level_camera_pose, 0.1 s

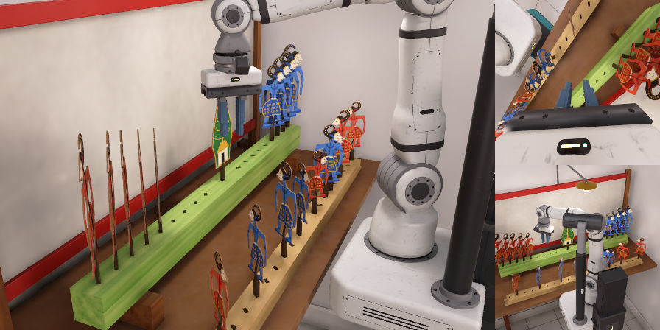R -31 320 973, 0 100 -1, -94 0 -33, 22. Base. Camera 1468, 0 38 93, 100 0 0
R492580493500600499406500467022 B500500500

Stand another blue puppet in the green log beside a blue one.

R506586496500600499408500462022
